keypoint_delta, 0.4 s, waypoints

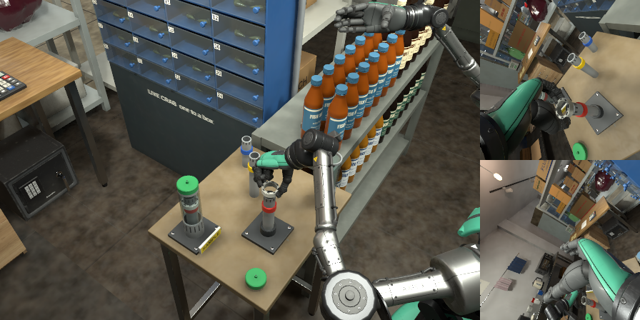R 284 462 962, -64 -12 -76, -77 6 64, 96, tips 15 -12 123, 21 106 124, 4 106 125, -13 107 122, -28 104 102. L 65 799 732, -18 97 -17, 71 1 -71, 40, tips 15 -18 124, 24 -74 125, 7 -73 125, -10 -42 56, -22 -42 51. Camera 996, -1 69 72, 100 2 0

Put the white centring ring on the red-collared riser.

R500500500 L500507501490501511511501490t500489498i499506499m500507498r500500500l501500501
